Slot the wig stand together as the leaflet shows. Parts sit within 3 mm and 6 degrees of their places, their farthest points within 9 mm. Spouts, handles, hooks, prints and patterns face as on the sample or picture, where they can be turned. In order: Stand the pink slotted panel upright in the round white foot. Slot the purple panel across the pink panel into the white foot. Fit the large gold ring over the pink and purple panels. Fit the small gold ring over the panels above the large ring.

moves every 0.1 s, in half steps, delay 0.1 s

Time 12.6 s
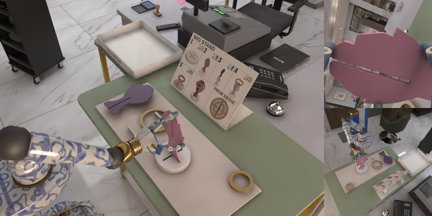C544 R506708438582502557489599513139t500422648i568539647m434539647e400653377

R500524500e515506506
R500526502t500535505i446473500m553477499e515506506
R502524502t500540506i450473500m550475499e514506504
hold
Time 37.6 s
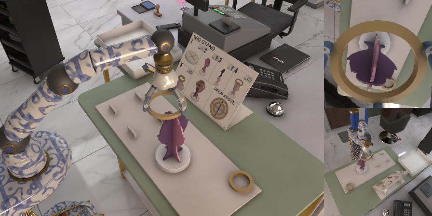C544 R502687444502600498594499534142t500419647i569540647m433538647e425645428

R527540453
R513542480t499517504i481488505m521485504
R503534494500500500500
R500526498
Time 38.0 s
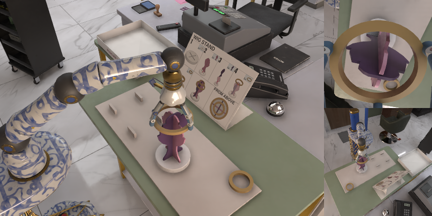C544 R506695437500600500594500535142t500419647i569539647m433538647e427647424

R500514500
Rt499518505
hold
R500500500
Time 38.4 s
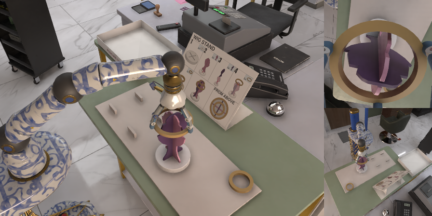C544 R506697437501600500594500535142t500419647i569539647m433538647e427647424

R500502500
R500506500t499518504
R502512502t499518504
R502518502t499518504
R502522502t499517504i481487505m521484504
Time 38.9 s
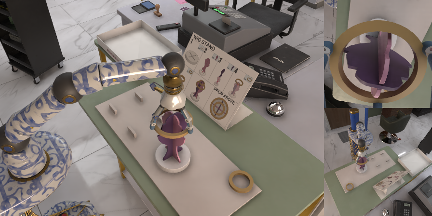C544 R507699438501600500594500535142t500419647i569539647m433538647e427647424

R502520500t499517504
R500520500t499518504e501500490
R498518500t498518505i482488505
R498514500t498518505
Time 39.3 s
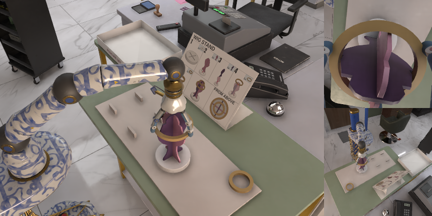C544 R507704438500600500594500535142t500419646i569539647m433537647e427647423

R500508500t498518505
Rt498519505
Rt498519505
Rt498519505m520485504
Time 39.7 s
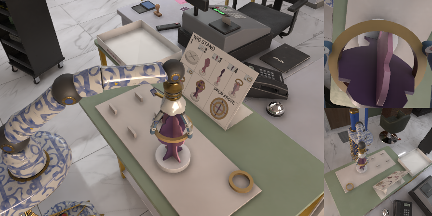C544 R506704438500600500594500535142t500418646i569539647m433537647e427647423

Rt499514504i486491504m515489504
R502502500t499505502i496497502m505496502
Rt500499500i501500500m499500500
R500500500t500499500i501501500m499500500
R500496500t500499500i501501500m499501501
R500484500t500498499i502501499m498501500
R500472502t500495497i504503497m494504497
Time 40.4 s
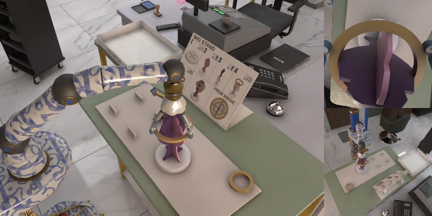C544 R507704438500600500594500535142t500416646i571540647m431539647e427647423

R500454502t500492495i508505494m491506494
R500444500t500494496i507505495m492506494
R500452500
R500468500m497502498
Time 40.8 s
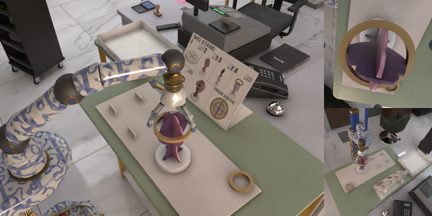C544 R507693438501600500594499535142t500408641i579545641m422545642e428648424

R500484500
hold
hold
hold
B500498500
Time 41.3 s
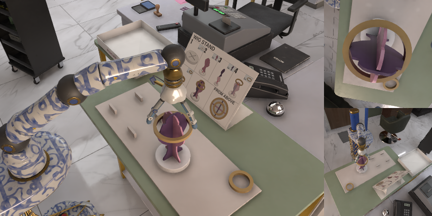C544 R507691438501600500594500535142t500408641i579545641m420546641e429649425

B501493500
B502485500
B502477500
B503470500
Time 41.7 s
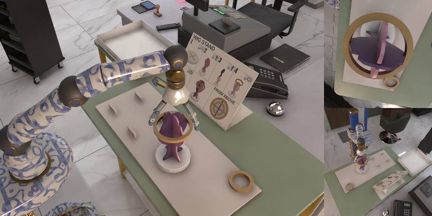C544 R511691434501600500594500535142t500408641i579545641m420546641e433649421

B504463500
B504457499
B504452499
B505448500
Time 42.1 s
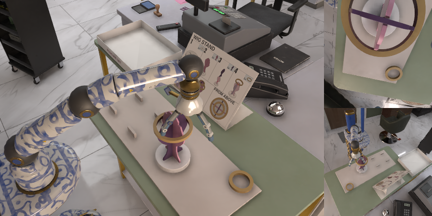C544 R521691422501600500594500535142t500408641i579545641m420546641e441649411

B506444500
B506442499
B506442499
B506443500
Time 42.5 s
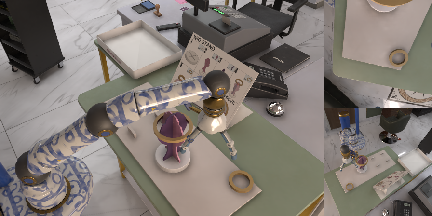C544 R539691401501600500594500535142t500408641i579545641m420546641e461649388

B505444500
B505446500
B505449499
B505453499
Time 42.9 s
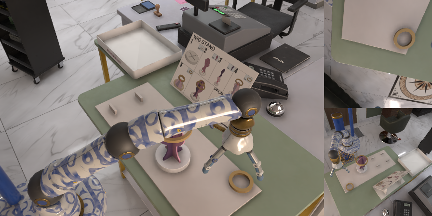C544 R555691383501600500594500535142t500408641i579545641m420546641e477649370

B504459500
B503466500
B503473500
B502480500
